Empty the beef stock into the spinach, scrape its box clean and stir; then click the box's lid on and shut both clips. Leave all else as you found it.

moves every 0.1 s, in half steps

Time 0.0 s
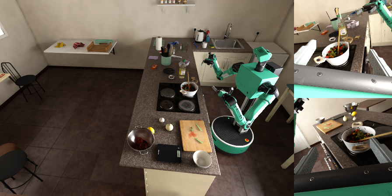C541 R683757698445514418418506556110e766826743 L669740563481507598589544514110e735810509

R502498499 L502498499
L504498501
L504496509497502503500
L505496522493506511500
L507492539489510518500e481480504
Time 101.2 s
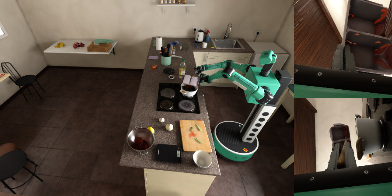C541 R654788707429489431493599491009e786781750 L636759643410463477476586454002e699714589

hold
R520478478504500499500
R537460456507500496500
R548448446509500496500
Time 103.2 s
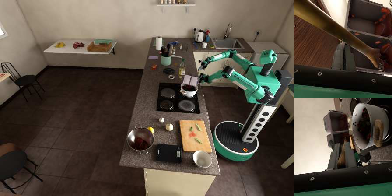C541 R657764684429525434510596526009e783743754 L636759642410463476477586455002e698714590

R512538528503500497500
R511536540493500502500
R507518549486500507500
R504500550481500510500
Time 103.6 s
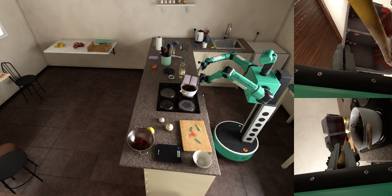C541 R658769693429518432507598518009e787751755 L636759643410463477476586454002e699714590

R500492541479500511500
R484484498
R467476451500500502500
R457472422507500498500
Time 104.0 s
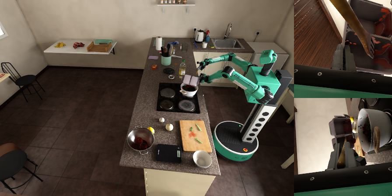C541 R654766690429511431503599513009e784756754 L636759643410463477476586454002e699714590

R460470420507500496500
R472472438512500495500
R485472461516500492500
R498476481516502492500e484430490
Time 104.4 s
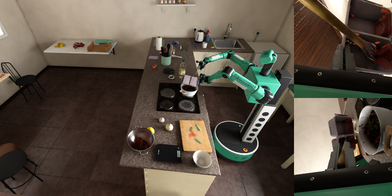C541 R648760681430521432508597522009e775745752 L636759642411462476476585453002e698714590

R508484492516502492500e492434490
R511490498516500492500
R510492500518500492500
R512494503519500490500
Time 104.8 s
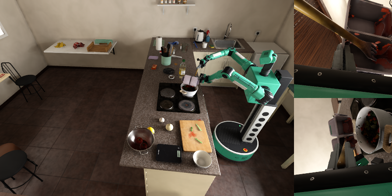C541 R650757681430529435512595530009e776734751 L636760643410464476477586455002e699714589

R512496503521500491500
R512496501521498491500
R512502503519498490500
R513522513512500493500
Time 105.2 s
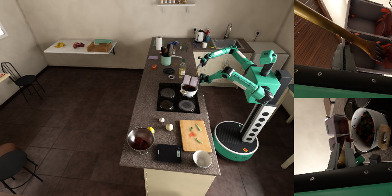C541 R652755683431538438516591538009e777727749 L636760642410464476477586455002e698714589

R514542526502500499500
R504548542491498504500
R489538555484498506500
R479530561479500509500
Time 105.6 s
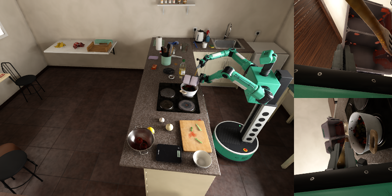C541 R651763693431529434512595529009e780738752 L636759643410463477476586454002e699714590

R478522558474500512500
R476524556472500514500
R478522550474502514500
R487514530483502510500
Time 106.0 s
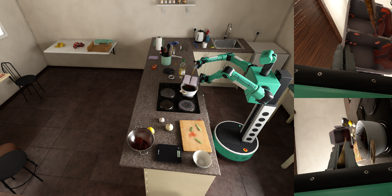C541 R646769704429510431504599511009e779754753 L636759643410463477476586454002e699714590

hold
hold
R503496497
hold
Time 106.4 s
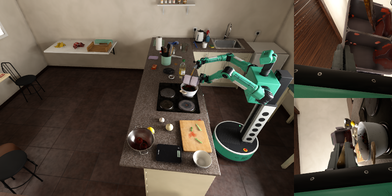C541 R646769705428509431503599510009e779756753 L636759642410463477476586454002e699714590

R497494487
R485484453502500499500
R475474424507500498500
R470470411507500498500
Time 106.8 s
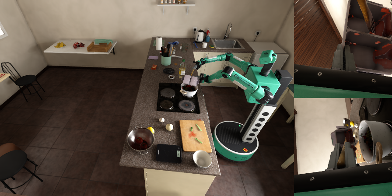C541 R642766695428512432504599513009e774754752 L636759643410463476476586454002e699714590

R474470420509498496500e449456482 Le499508504
R481474442514498493500
R492474465517496490500
R499478485514496491500
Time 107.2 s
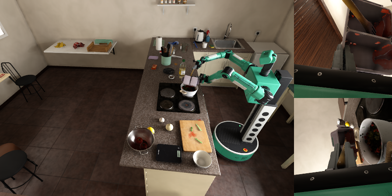C541 R638760686429522434509597523009e768742749 L636759642411463475478585453002e699714590

R502484499516498492500
R503488505516498492500
R503492505519498490500
R502494507519498490500
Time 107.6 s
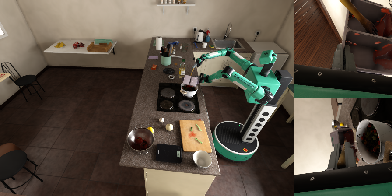C541 R638757687430530435512594531009e767733747 L636760643410464476478586454002e699714589

R502494507519498490500
R502496507521500491500
R506504510518500492500
R512528519509500496500
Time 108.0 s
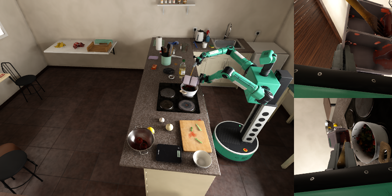C541 R639755690431538438516591538009e767727746 L636760642410464476478586454002e698714589

R513544532498500500500
R510546544488500505500
R505534548482498508500
R502528550477500511500
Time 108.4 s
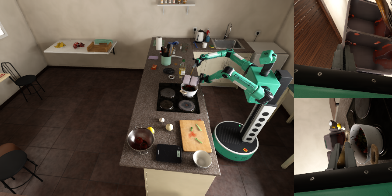C541 R640764699431528434512595528009e771739749 L636759643410463477476586454002e699714590

R501522546474500514500
R502524544472500514500
R494516523477500511500
R477496478
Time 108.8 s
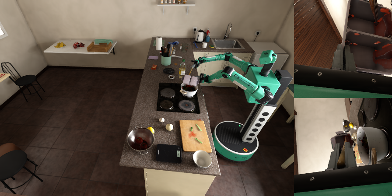C541 R639768706429510431504599511009e772753751 L636759643410463477476586454002e699714589

R462478435502500500500
R457468415507500498500e442468476 Le499506504
R462470425509502496500e448458475
R476472447514500493500
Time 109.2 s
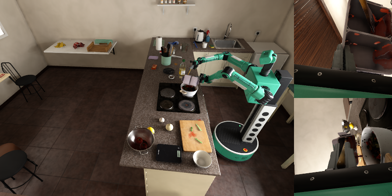C541 R631764692429514431505599515009e763748747 L636759642410463476476586454002e699714589

R489474469518500492500
R501478488516502492500
R506486499516502492500
R509488504516502492500
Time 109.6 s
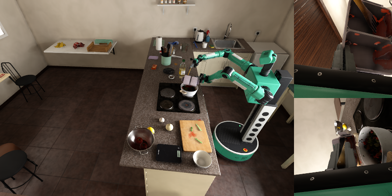C541 R630758690430526434511596527009e761737745 L636760643410464476478586454002e699714590

R509492504518500492500
R509494504519500490500
R509494504519500490500
R510494502519500490500
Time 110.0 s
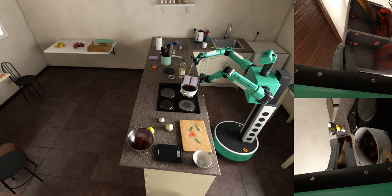C541 R632756692431536437515592535009e762729744 L636760642410464476478586454002e699714589

R511504507516500494500
R515526516509500496500
R520544527498498500500
R526544535488498505500
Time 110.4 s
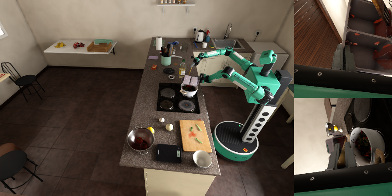C541 R634759695431536437516592536009e764730745 L636759642410464476478586454002e699714589

R530534536481498510500
R531522532476500513500
R532522530472500514500
R530524528472500514500
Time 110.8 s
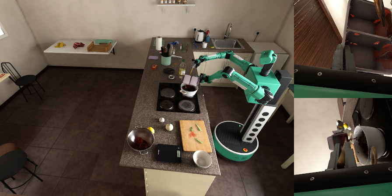C541 R641766703429518432507598519009e772745751 L636759643410462477476586454002e699714589

R520516511477500511500
R495498470490500506500
R473478432502500500500
R463470415507500498500e445468479 Le499506504
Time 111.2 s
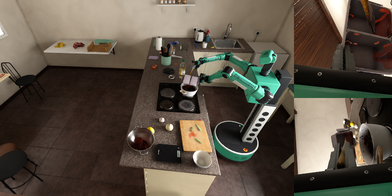C541 R638766696429512431504599513009e771751750 L636759643410463477476586454002e699714589

R470474427505500497500
R485484459
hold
hold
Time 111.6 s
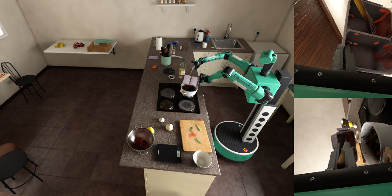C541 R635764690429515431505599516009e765746748 L636759642411462476476585454002e699714590

hold
R500494492500500500500
R494486482507500498500
R492478475514500493500
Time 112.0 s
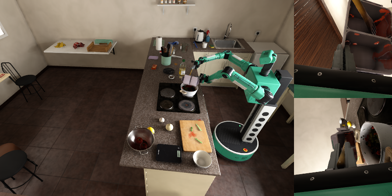C541 R634762688430519431507598520009e765744748 L636759642411462476477585453002e699714590

R496478481516502492500
R504484493516502492500
R510488502516502494500
R511490505518502492500
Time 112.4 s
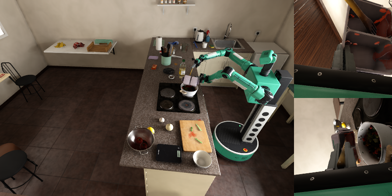C541 R635758688430528434511595528009e764734746 L636760643410464476478586454002e699714590

R511492505519500490500
R510494502519500490500
R508496500519500490500
R510500502519500490500
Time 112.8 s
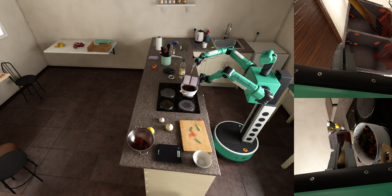C541 R637755690431537437516592536009e766726745 L636760642410464476478586454002e699714589

R513520513512498495500
R519542525502498500500
R528560536488498505500
R539568542479500509500
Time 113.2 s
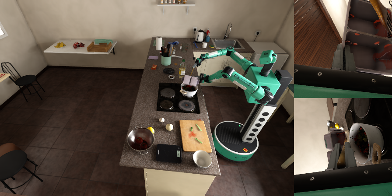C541 R641764696431532435513594532009e770732748 L636759643410463476477586454002e699714589

R544568541472500514500
R542560539467500517500
R539562534467498517500e536602513
R536562529467500517500e530594505
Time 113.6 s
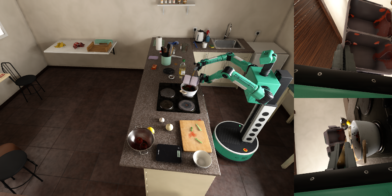C541 R649777704429509430503599510009e779754753 L636759643410463477476586454002e699714589

R534562523465500516500e521588499
R529558517468500515500
R518536511479500511500
R508512502
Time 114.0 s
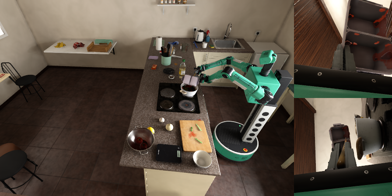C541 R654788707429489431494599491009e784768753 L636759643410463477476586454002e699714589

hold
hold
hold
hold
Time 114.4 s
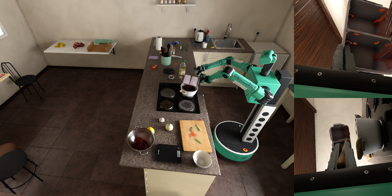C541 R654788707429489431494599491009e784769753 L636759643410463477476586454002e699714589

hold
hold
R515470479507500498500
R530442460514500493500
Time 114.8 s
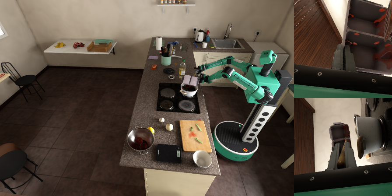C541 R655784705428492431495600494009e785767753 L636759643410463477476586454002e699714589

R538426452518500492500
R534430446516500492500
R507448438512500495500
R479464427509500496500
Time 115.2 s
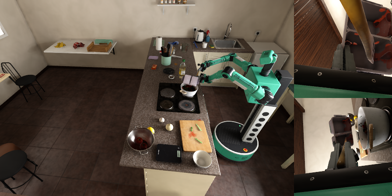C541 R659772693428503431500600505009e789757755 L637759643410462477476586454002e699714589

R462472419507498498500
R463470421507500496500e437466487
R478472439512500495500e452446486
R489470460518500492500e464428487
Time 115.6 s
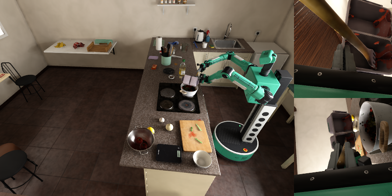C541 R652768681429510431503599512009e779749753 L636759642410462477476585453002e699714589

R496474485516500492500e478430489
R499486498516500492500e486438488
R501488506516500492500e492442490
R502492511519502490500
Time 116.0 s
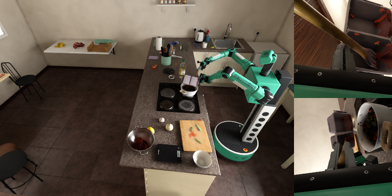C541 R652762681430521432508597522009e777737752 L636760643410463476477586454002e699714589

R502492511519502490500
R502494509519500490500
R500496508519500490500
R502500511519500490500
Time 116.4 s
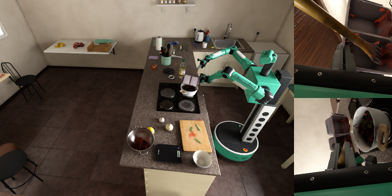C541 R652759684431530435512594531009e778728750 L636760642410463476477586454002e698714589

R508520518512500495500
R510540527502500499500
R494542544493500502500
R472528555489500503500
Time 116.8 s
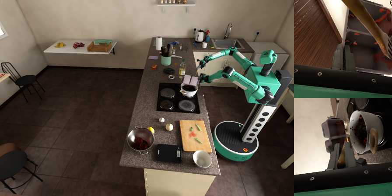C541 R652765692430528434511595528009e780733752 L637759643410463477476586454002e699714590

R459516560484500506500
R457508560481500512500
R456510561478502513500
R456508553479502511500
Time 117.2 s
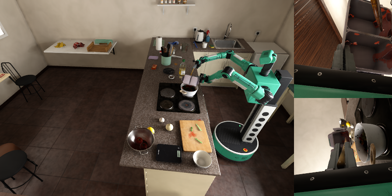C541 R642768704429514431505599515009e775745752 L636759643410463477476586454002e699714590

R456496504
R456480450500500500500
R456470419507500498500e441472473
R460468420507500496500e445460470
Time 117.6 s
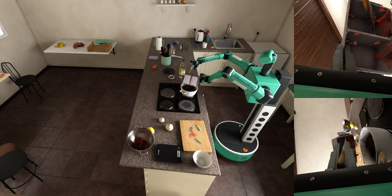C541 R633766697429512431504599513009e765746748 L636759643410463477476586454002e699714590

R471472440512502495500
R485474461518502492500
R498474483516500492500
R507484496516502492500
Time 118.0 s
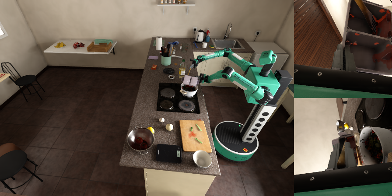C541 R629759690430524433510597524009e760734744 L636759642410463475478586453002e699715589

R512488501516502492500
R512490503518500492500
R512492503521498491500
R512494503521498491500
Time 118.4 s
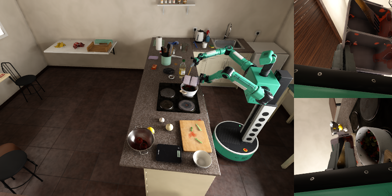C541 R631756691431533436514593533009e761726742 L636760642410464476478586454002e699714589

R512496501519500490500
R512500503516500492500
R516518512511500497500
R521540524502500500500
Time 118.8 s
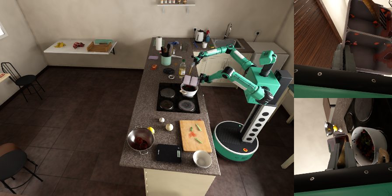C541 R634757693431537438516591538009e763721742 L636760642410464476478586454002e699714589

R538556530493498504500
R557556530486498507500
R567550529481500510500
R566542526479500511500
